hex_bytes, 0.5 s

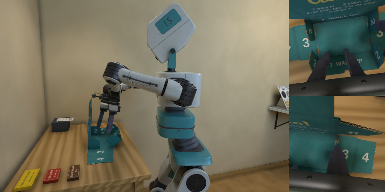R -308 391 1133, -26 96 -6, -23 0 97, 0. L -215 380 1020, -18 98 -4, -23 0 97, 45. Base. Camera 468, 0 16 99, 100 -2 0

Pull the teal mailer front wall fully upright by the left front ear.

800800800800800800FFF7D35AB6B37FE70A802FFF800800800
